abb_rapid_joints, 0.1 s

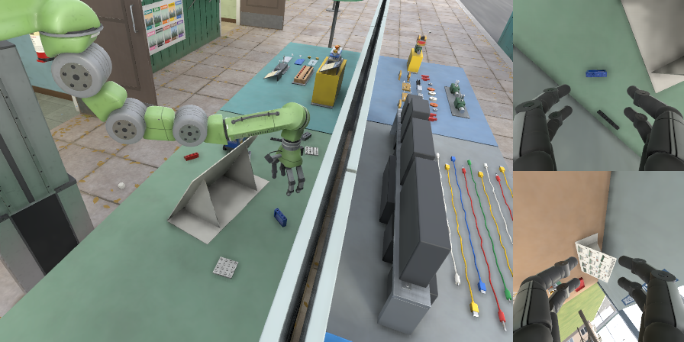R joints 32 6 48 90 141 118 99, 566 -496 396, 63 -39 -67, 78 29 56, 59, tips 18 -38 147, 18 37 146, -18 38 146, -18 -38 147. L joints 42 28 43 29 45 -126 -26, 495 574 183, 0 0 -100, -88 47 0, 83, tips 19 49 147, 18 -49 147, -18 -49 147, -18 49 147. Torso joints 813. Base. Camera 883 -191 880, -44 66 -61, 81 59 5
T_ROB_R: MoveAbsJ [32.0,5.8,47.7,90.3,140.7,118.0,99.4], vmax, fine, tool0;
T_ROB_R: g_MoveTo 59.1;
T_ROB_R: Set_thumb [18.5,-37.9,146.7];
T_ROB_R: Set_index [18.4,37.3,146.2];
T_ROB_R: Set_middle [-18.4,38.1,146.2];
T_ROB_R: Set_ring [-18.4,-37.7,146.9];
T_ROB_L: MoveAbsJ [42.4,28.3,43.4,29.4,44.6,-125.8,-25.8], vmax, fine, tool0;
T_ROB_L: g_MoveTo 82.7;
T_ROB_L: Set_thumb [18.8,49.5,147.0];
T_ROB_L: Set_index [18.4,-49.3,147.0];
T_ROB_L: Set_middle [-18.4,-49.5,146.9];
T_ROB_L: Set_ring [-18.4,49.3,146.8];
Set_torso [813.2];
Set_base [0.0,0.0,0.0];

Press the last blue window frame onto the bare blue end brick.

T_ROB_R: MoveAbsJ [32.0,5.7,47.8,90.4,140.6,118.1,99.3], vmax, fine, tool0;
T_ROB_R: g_MoveTo 59.3;
T_ROB_R: Set_thumb [18.5,-37.8,146.0];
T_ROB_R: Set_index [18.4,37.6,146.2];
T_ROB_R: Set_middle [-18.4,38.4,146.3];
T_ROB_R: Set_ring [-18.4,-37.7,147.0];
T_ROB_L: MoveAbsJ [42.5,28.3,43.4,29.5,44.7,-125.8,-25.8], vmax, fine, tool0;
T_ROB_L: Set_thumb [18.8,49.7,147.0];
T_ROB_L: Set_index [18.4,-49.6,147.0];
T_ROB_L: Set_middle [-18.4,-49.8,146.9];
T_ROB_L: Set_ring [-18.4,49.7,146.8];
Set_base [0.1,-0.2,0.0];
